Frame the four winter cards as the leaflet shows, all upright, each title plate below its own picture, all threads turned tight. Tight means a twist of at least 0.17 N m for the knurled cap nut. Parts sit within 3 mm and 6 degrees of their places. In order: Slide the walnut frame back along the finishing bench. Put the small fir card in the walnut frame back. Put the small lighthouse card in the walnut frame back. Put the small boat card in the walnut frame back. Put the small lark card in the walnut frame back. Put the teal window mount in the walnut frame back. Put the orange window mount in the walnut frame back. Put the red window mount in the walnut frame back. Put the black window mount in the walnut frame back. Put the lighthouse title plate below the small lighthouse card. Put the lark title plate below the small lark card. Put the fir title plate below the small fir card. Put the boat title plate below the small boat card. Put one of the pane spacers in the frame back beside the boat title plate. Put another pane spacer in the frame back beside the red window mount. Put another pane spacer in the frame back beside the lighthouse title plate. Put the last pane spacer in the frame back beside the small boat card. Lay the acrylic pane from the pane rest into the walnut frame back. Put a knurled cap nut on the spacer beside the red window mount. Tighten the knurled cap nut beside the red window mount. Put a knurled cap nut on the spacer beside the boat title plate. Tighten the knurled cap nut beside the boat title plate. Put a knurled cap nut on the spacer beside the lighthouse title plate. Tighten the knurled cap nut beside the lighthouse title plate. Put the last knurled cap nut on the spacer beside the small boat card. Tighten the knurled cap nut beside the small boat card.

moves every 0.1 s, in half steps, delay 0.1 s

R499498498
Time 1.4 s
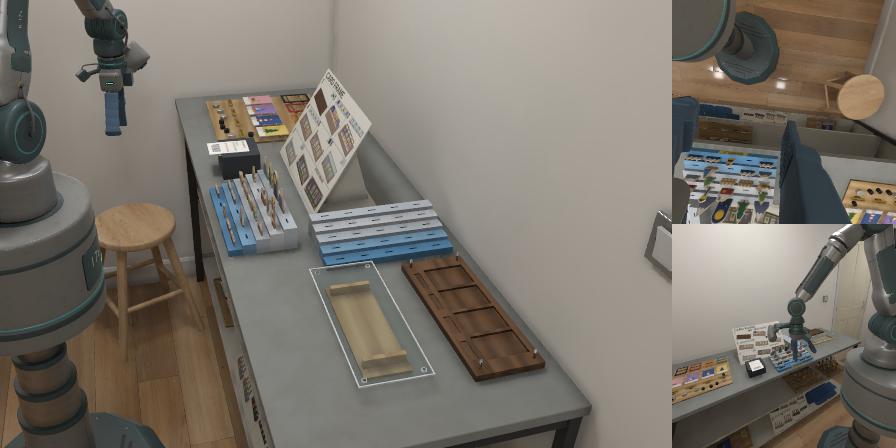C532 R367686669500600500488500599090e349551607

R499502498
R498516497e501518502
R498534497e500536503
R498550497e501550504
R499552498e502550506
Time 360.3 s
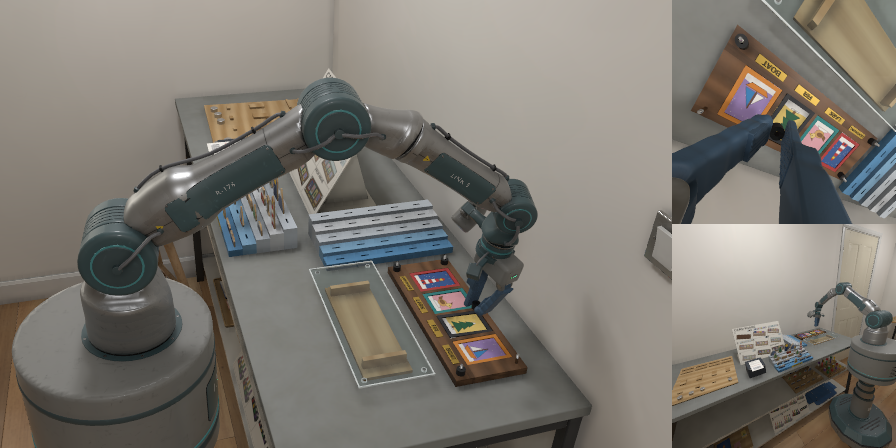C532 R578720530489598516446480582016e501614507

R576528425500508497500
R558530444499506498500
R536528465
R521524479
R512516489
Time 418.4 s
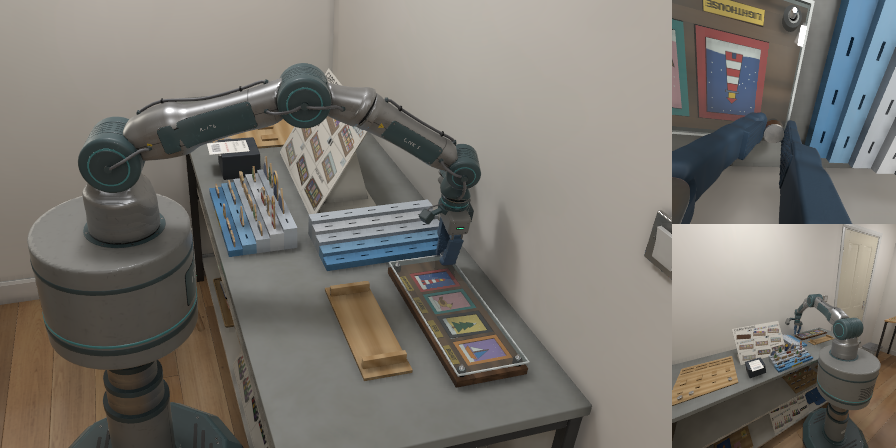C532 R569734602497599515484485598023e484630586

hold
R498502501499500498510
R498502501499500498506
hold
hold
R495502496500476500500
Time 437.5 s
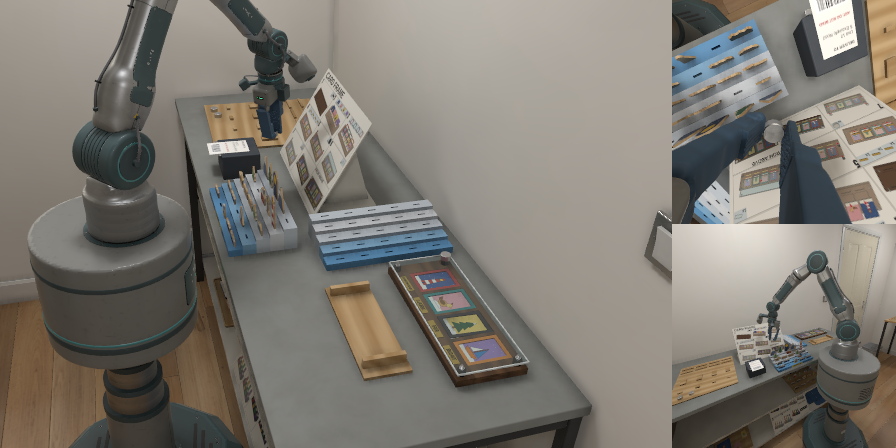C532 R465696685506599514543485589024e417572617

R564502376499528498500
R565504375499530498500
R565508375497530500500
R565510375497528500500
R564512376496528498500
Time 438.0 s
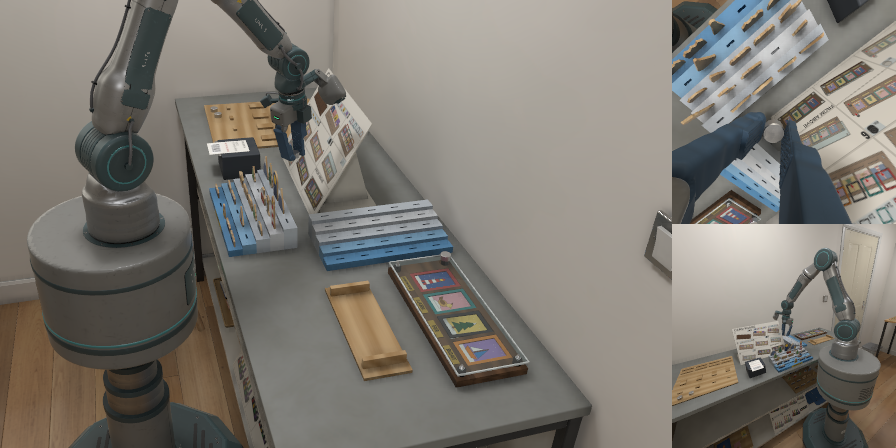C532 R482698655509599513563485576024e420569604

R564512376496528498500
R564516376497528500500
R564518376499528498500
R565518378499528498500
R564518376497528500500
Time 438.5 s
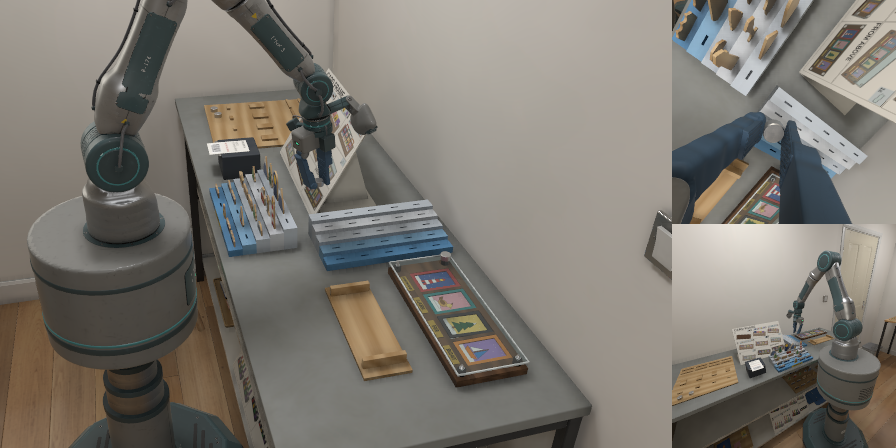C532 R498702624511599510580485559024e428570595

R565520375497528500500
R565522375497528500500
R565522378498528497500
R562522377498528497500
R562522377497528500500
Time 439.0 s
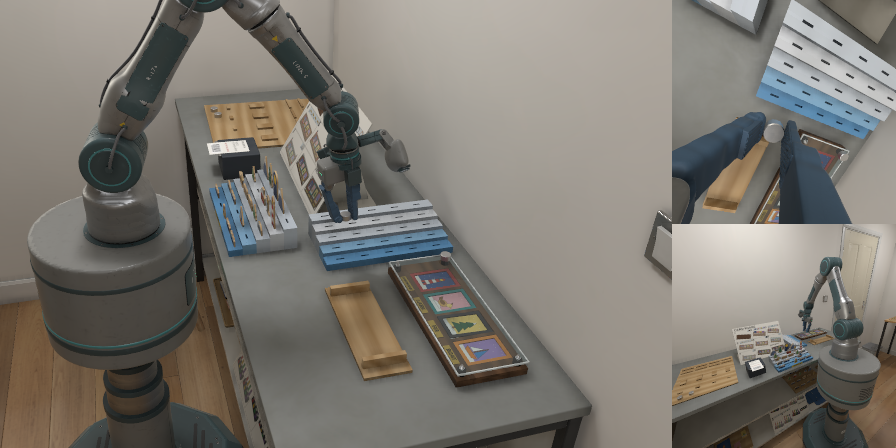C532 R515707594513599507591485538024e440575584

R564522376497528500500
R567522376497526500500
R565520378499526498500
R565520378499528498500
R562520377499528498500
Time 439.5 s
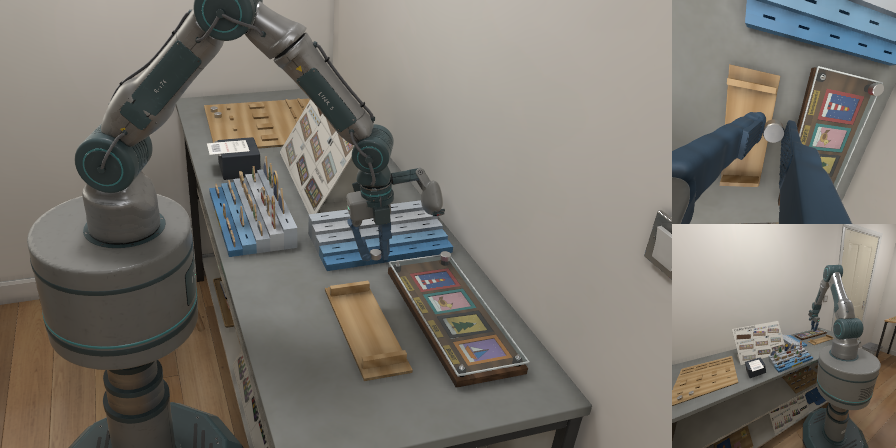C532 R531712563514599503598486516024e452584571

R562522377496528498500
R565520378496526498500
R565520378499526498500
R565518378499528498500
R562518377499528498500
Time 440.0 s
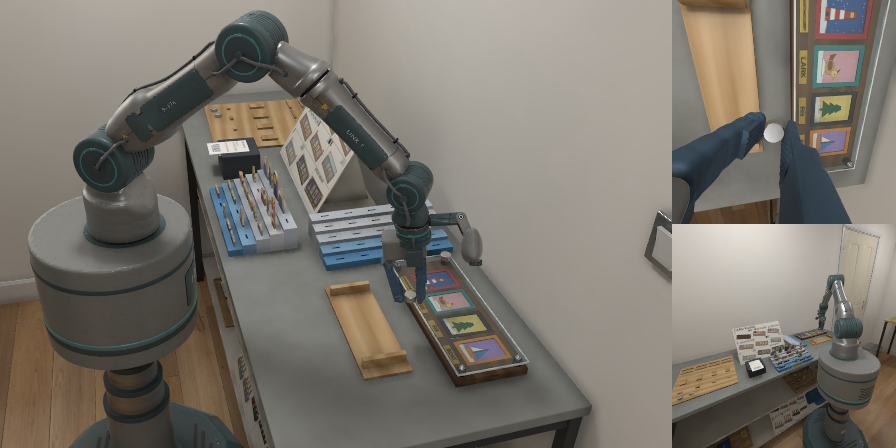C532 R547718533514599500599486493024e463599556

R562518380496528498500
R560520384498526497500
R552522403498520497500
R540522424499512498500
R525522451497506500500
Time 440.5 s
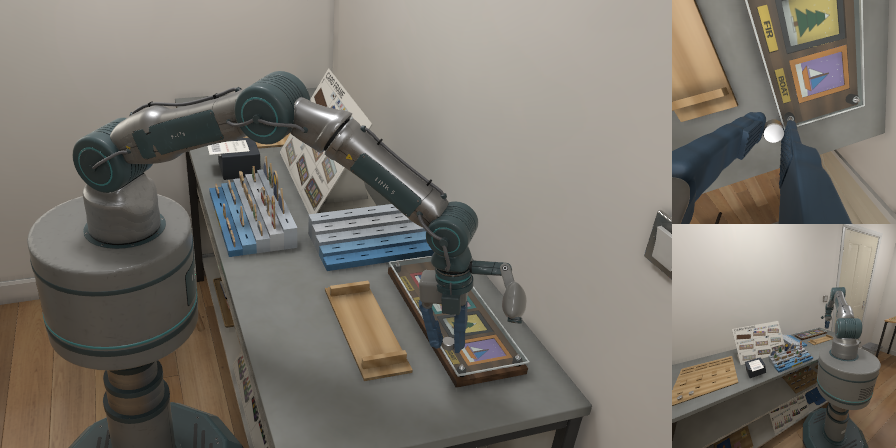C532 R563724502514599496595486471024e474626540

R515520471
R506516485
R501510492
hold
R498500501
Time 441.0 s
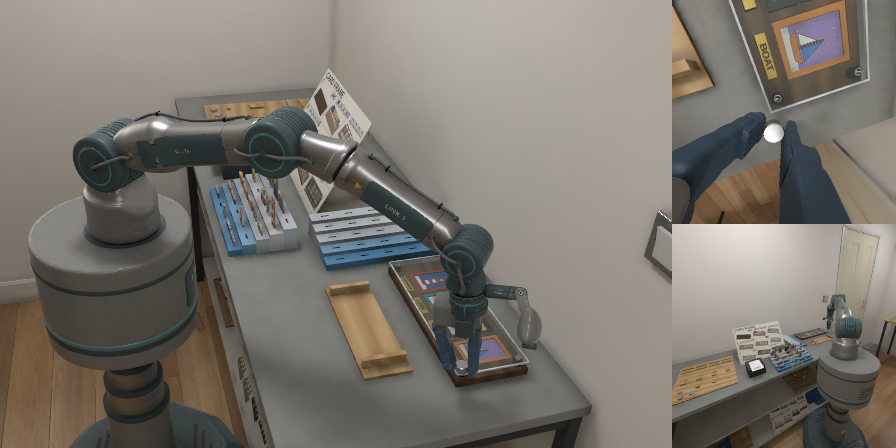C532 R567728496514599495594486469024e476633538

hold
hold
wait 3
R495496504
R495496506
hold
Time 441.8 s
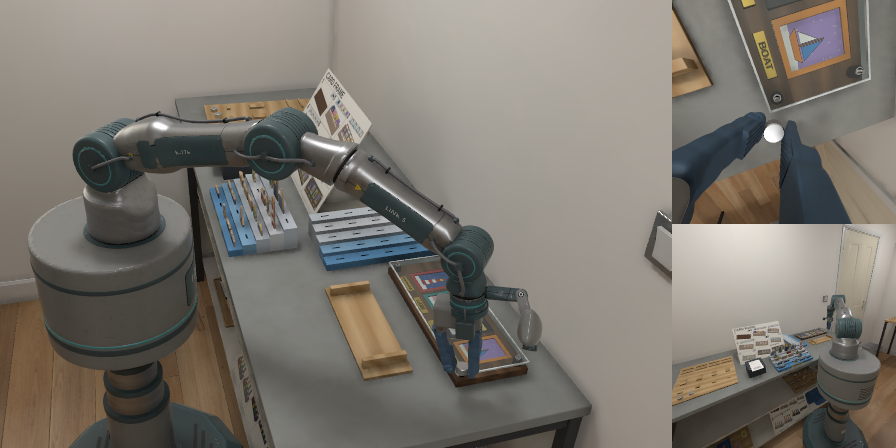C532 R567728496514599495594486469024e476634538

hold
hold
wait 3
R502498516
R506500531
R509502541
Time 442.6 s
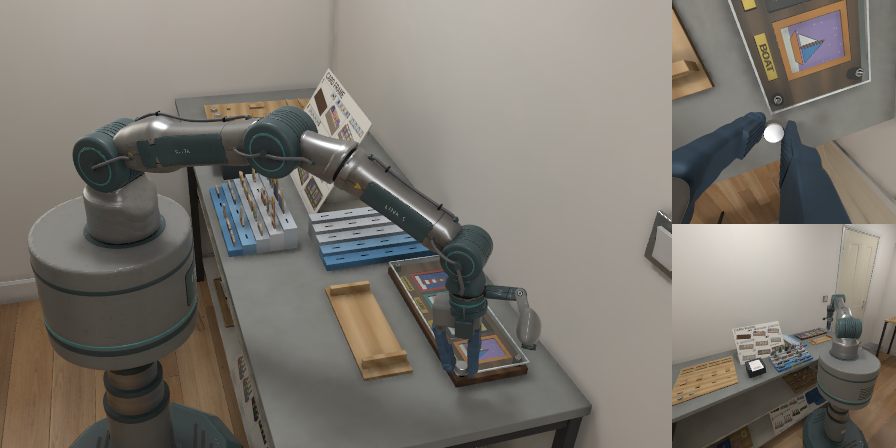C532 R567728497514599495594486469024e476633538

R508504537
R504510525
R500514510502500499500
R498512504
R497506502
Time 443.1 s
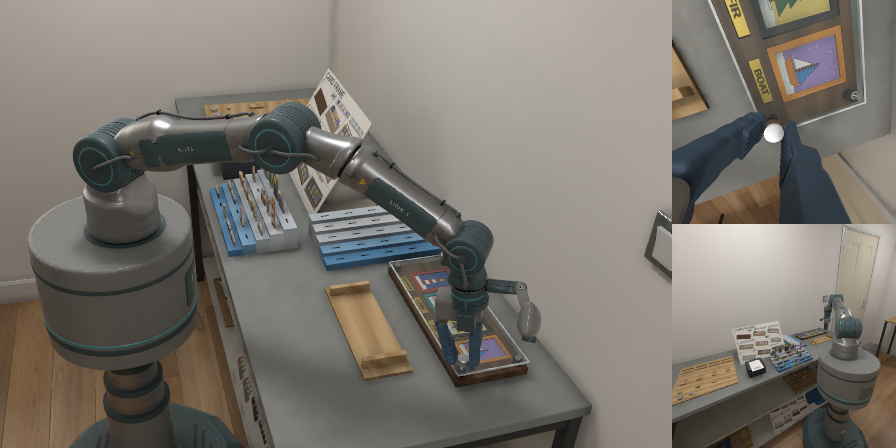C532 R569731504514599495594486469024e478633542

R497502502
hold
hold
hold
R497498502
R497502502500508500500
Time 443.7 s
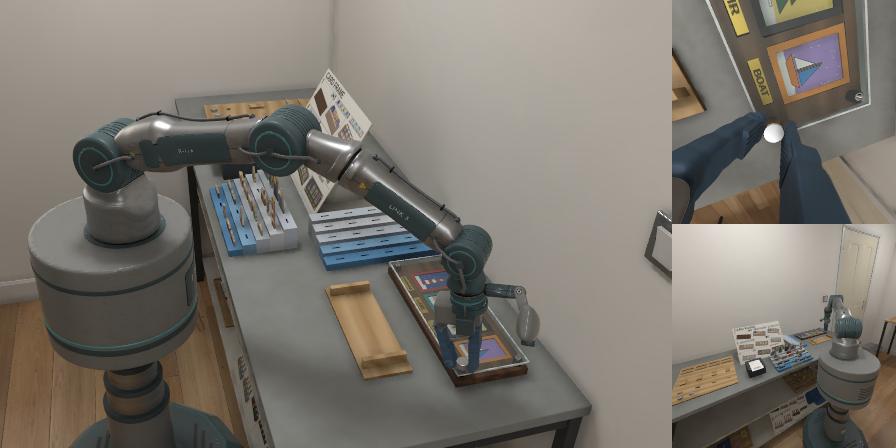C532 R569733504514599496594485469024e478634541

R495502496500550500500
R492498493498586501500
R494498495498570501500
R496498498498530501500
R497498502499506498500
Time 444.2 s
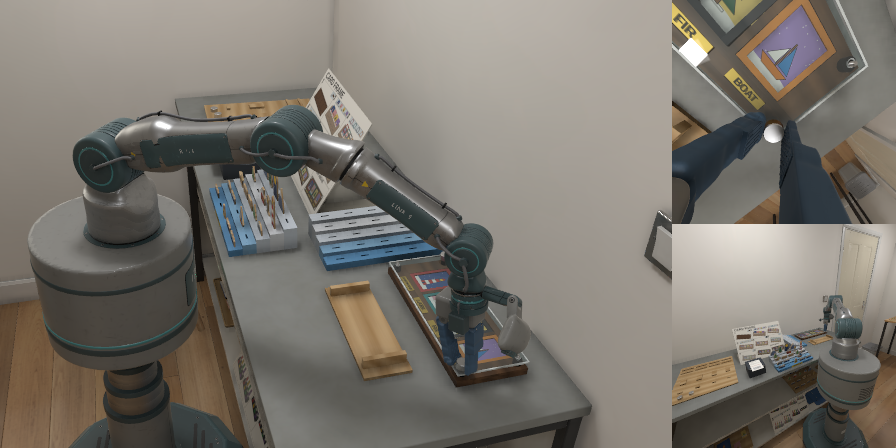C532 R568733503510599490573486433024e479635543

hold
hold
hold
R498498501500500500510
R498498501500500500505
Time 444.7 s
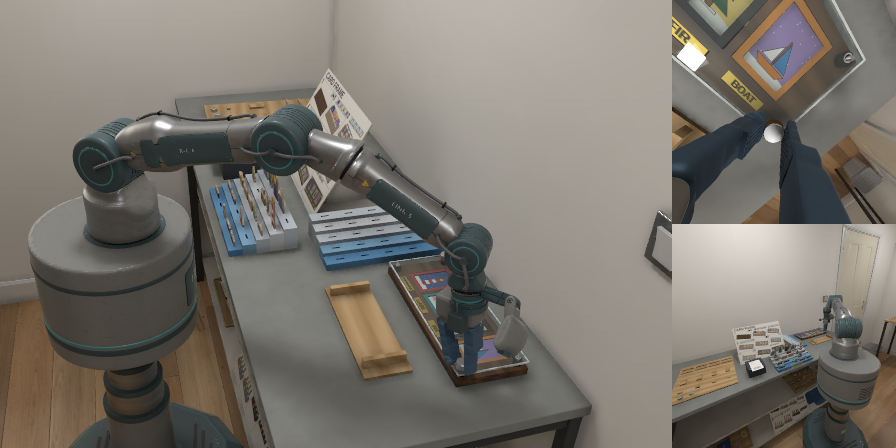C532 R568733503511599490572485432024e478634543

hold
hold
R497490502
R497478500
R498470501503498498500
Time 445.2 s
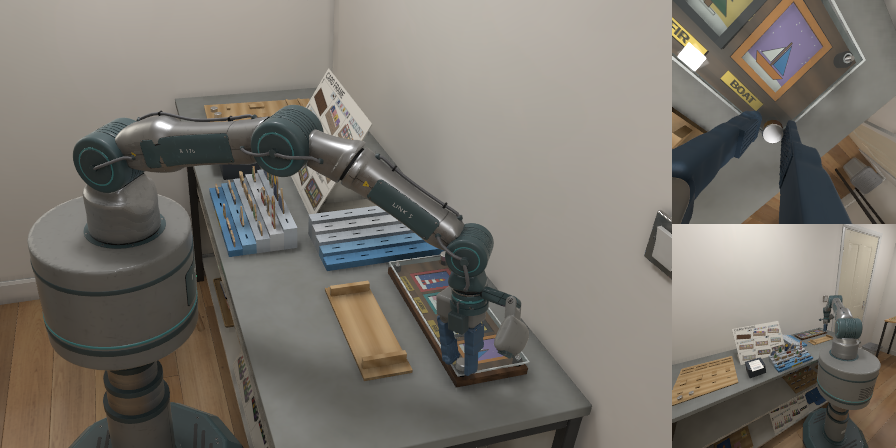C532 R568732503511599490572485432029e478634543

R498472504505498494500
R498482511512498489500
R499488518518498484500
R499492518519496483500
R499494516515496483500
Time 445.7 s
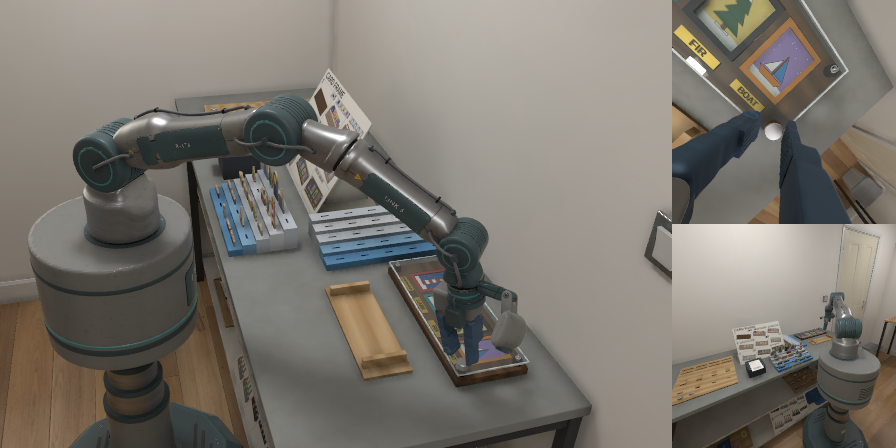C532 R568728505519598499572486432029e476629541

R500496513512498489500
R499504508507498492500
R498508504
R497508502502500499500
R497506502
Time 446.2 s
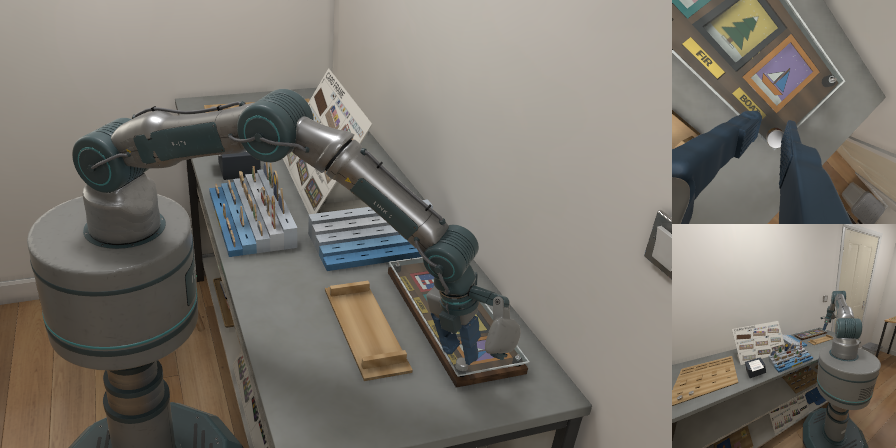C532 R569729507526596506572485432029e474626539

hold
hold
R489506498
R482506496
R473506501
R472508509
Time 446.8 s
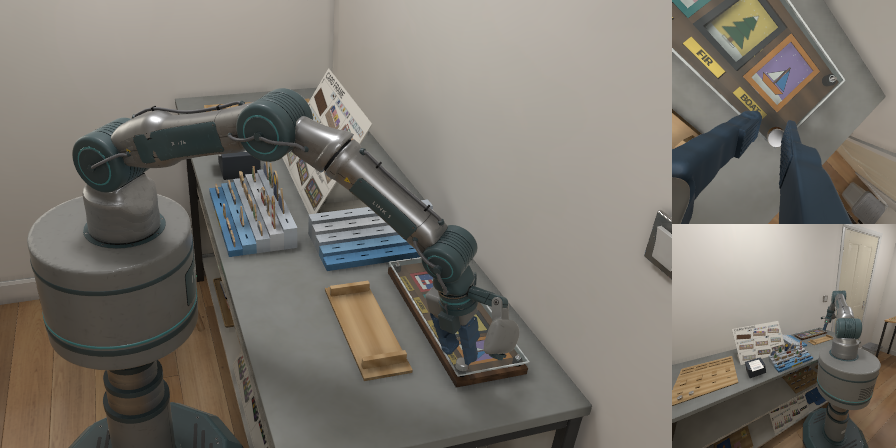C532 R568729506527596506572485432029e473625539

R480508520
R493508528
R508508527
R519508518
R522508503
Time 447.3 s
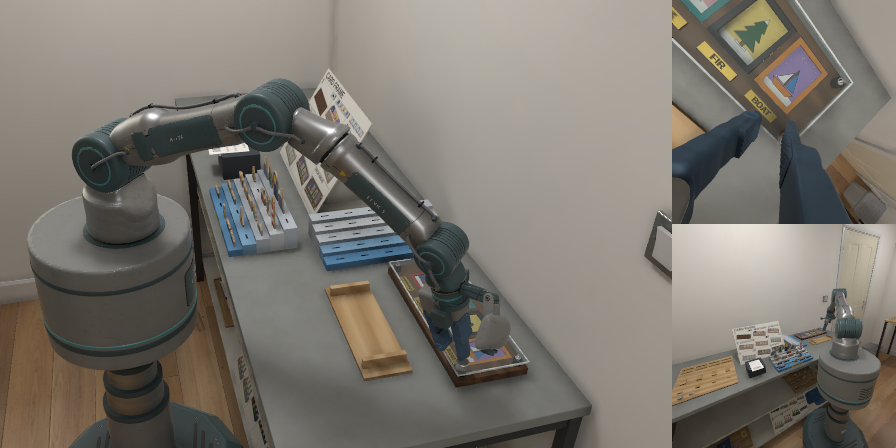C532 R566729509527596506572485432029e472622540

R520508490
R510508480
R496508475
R483508478
R472508486
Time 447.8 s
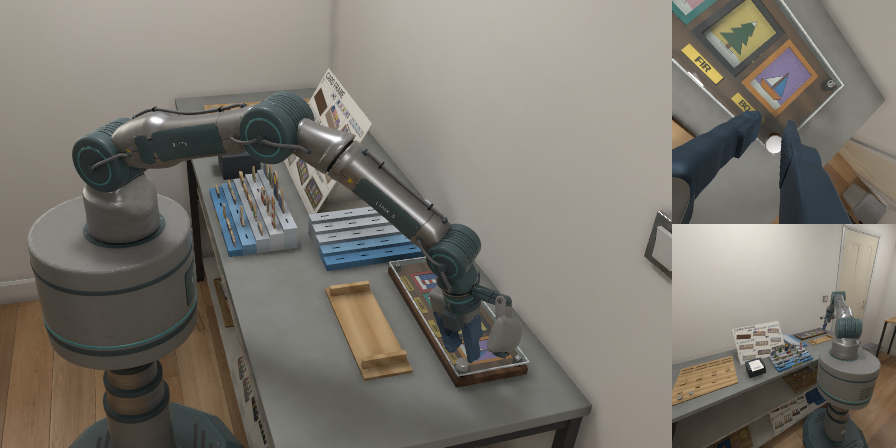C532 R570729507526596507572485432029e474627539

R468508501
R471508515
R482508526
R493508530
R508508527
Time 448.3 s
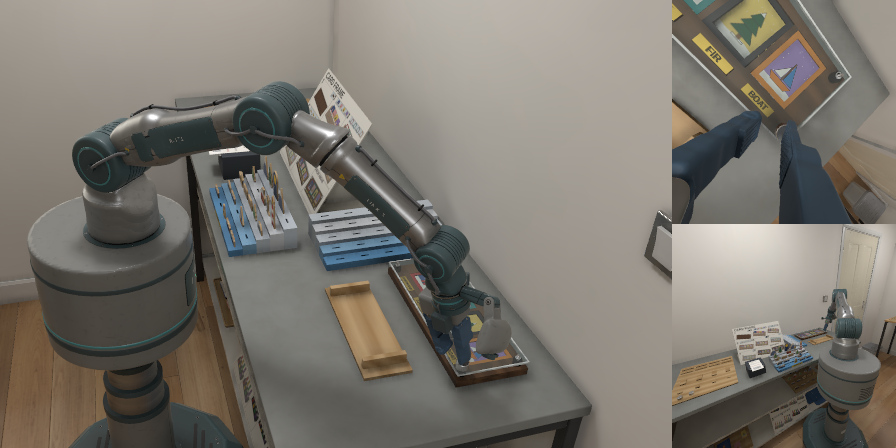C532 R565729507527596506572484432029e472622539

R519508518
R525506503
R523508490
R510508480
R496508475
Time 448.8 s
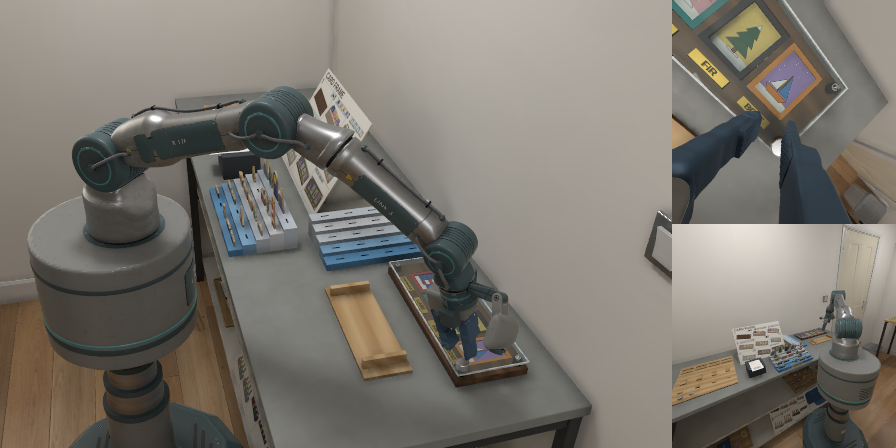C532 R569729509526596507572485432029e474626540

R481508479
R472508486
R468508501
R471508515
R482508526
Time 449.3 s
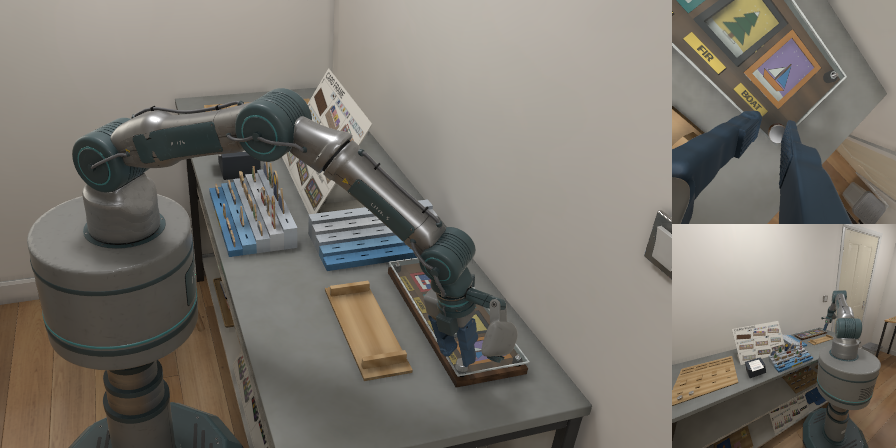C532 R567729506527596507572485432029e473624538

R493508530
R508508527
R519506518
R524506505
R523508490
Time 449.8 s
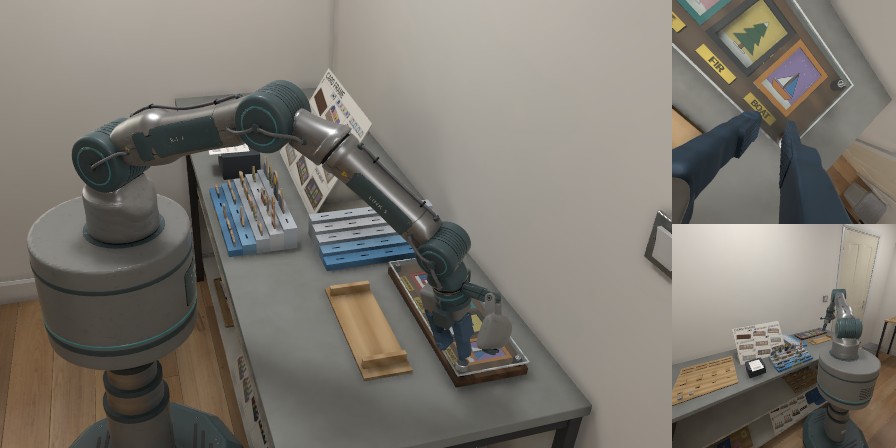C532 R567729510526596506572485432029e473623541

R510508480
R496508475
R481508479
R472508486
R468508501
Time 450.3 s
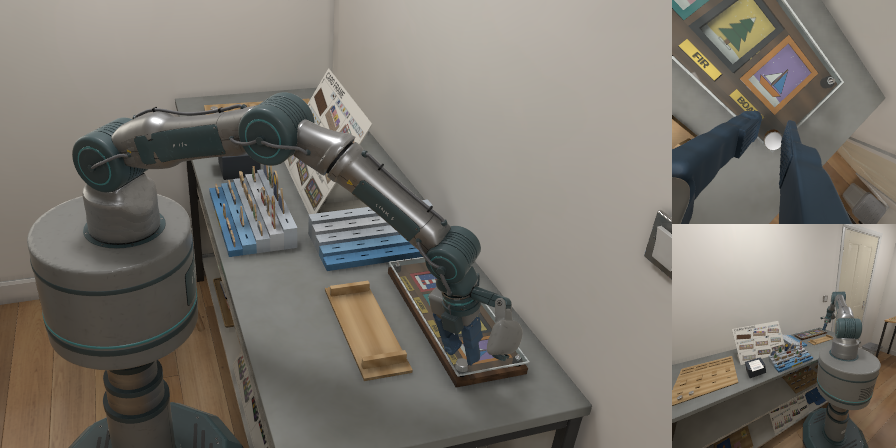C532 R569729506526596507572485432029e473626538

R471508515
R482508526
R493508530
R508508527
R519508518
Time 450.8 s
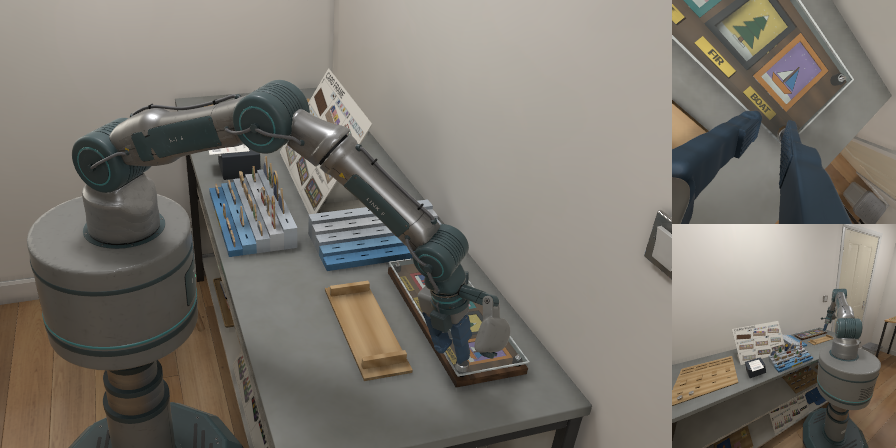C532 R565730509527596506572484432029e473622540

R524506505
R522508489
R510508480
R496508475
R481508479
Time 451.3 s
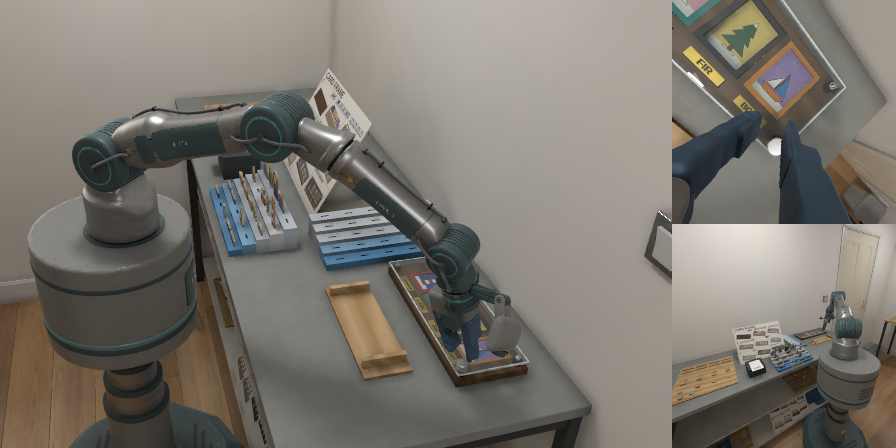C532 R570730508526596507572485432029e475627540

R472508486
R468508501
R471508515
R482508526
R493508530
